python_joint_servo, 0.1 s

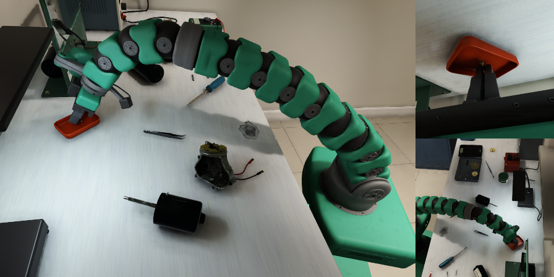R joints -10 20 5 6 4 22 -16, 860 76 822, 53 15 -83, -28 96 0, 3. Torso joints 31. Camera 484 557 1317, 3 -71 -71, -98 -15 11
arm.servo_j([-0.178, 0.340, 0.085, 0.099, 0.067, 0.384, -0.286])
arm.gripper.move(0.003)
torso.move(0.031)

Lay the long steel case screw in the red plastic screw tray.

arm.servo_j([-0.178, 0.338, 0.086, 0.108, 0.067, 0.375, -0.288])
arm.gripper.move(0.000)
